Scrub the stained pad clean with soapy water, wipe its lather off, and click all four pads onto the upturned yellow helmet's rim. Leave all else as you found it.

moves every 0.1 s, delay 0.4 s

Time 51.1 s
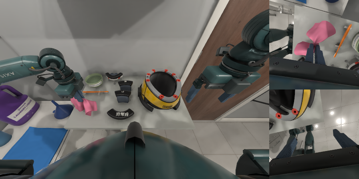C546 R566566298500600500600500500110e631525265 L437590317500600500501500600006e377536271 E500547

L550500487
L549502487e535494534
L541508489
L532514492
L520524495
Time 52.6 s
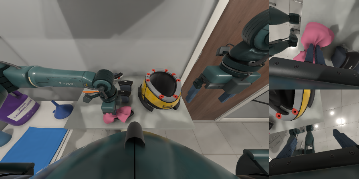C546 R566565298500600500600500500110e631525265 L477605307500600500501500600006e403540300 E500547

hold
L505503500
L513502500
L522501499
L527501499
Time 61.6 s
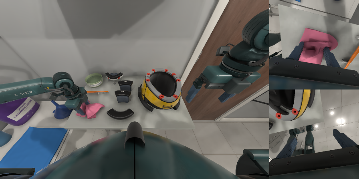C546 R565565298500600500600500499109e631525265 L432615318501600500502500600060e376543269 E500547

R455507523501527500494e463487539 L485462496
R454507523501527500500e461490536 L478466494499500500500
R454507522501527501494e460493532 L476470493
R455507523501527501500e458493528 L479477494
R455507523501528500493 L484484496
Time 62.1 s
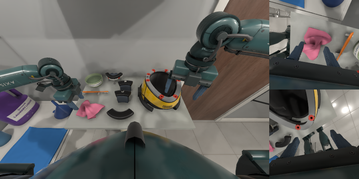C546 R546569308500600499591499459089e618520284 L429597317500600501501499600060e374539266 E500547

R455507523501527500500 L492492498
R455507523501527501494
R455507523500527501500
R455507523500527501494
R456507523501527501500
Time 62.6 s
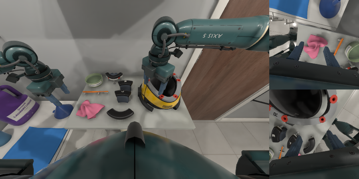C546 R521572321501600500559499419075e595515301 L418585314500600500501500600060e371536257 E500547

R459506521501525500497
R467505517501520500500
R477503512501514501500
R489501507501507501500 L500500500
R497500502500502500500
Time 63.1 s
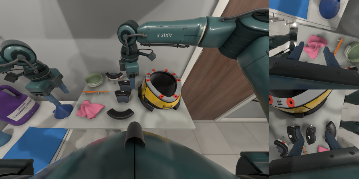C546 R497576333500600500513500401060e570516309 L418584314500600500501500600060e371535256 E500547

hold
R500500500
R500502501500500500497
R498513501
R495525501
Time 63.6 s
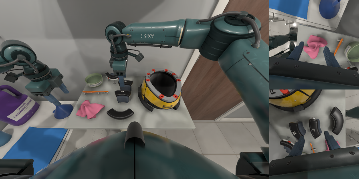C546 R489577337500600500495500400060e558518310 L418584314500600500501500600060e371535256 E500547

R493534502500499500500
R493535502
R495531501
R498525501
R500521501e497508501
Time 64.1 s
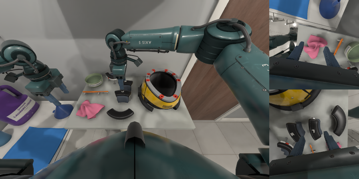C546 R487585338500600500496500400057e557521311 L418584314500600500501500600060e371535256 E500547

R500519500
R500511499
hold
R500500500
R500500500500500500460
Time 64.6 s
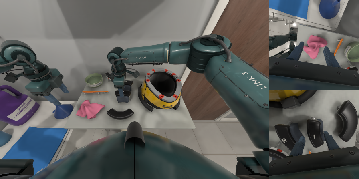C546 R486600338501600500496500400057e553529312 L418585314500600500501500600060e371536256 E500547

R500500500500500500460
R500500501500500500460
R500500501500500500460
R500500500501500500490
R500500500501500500490
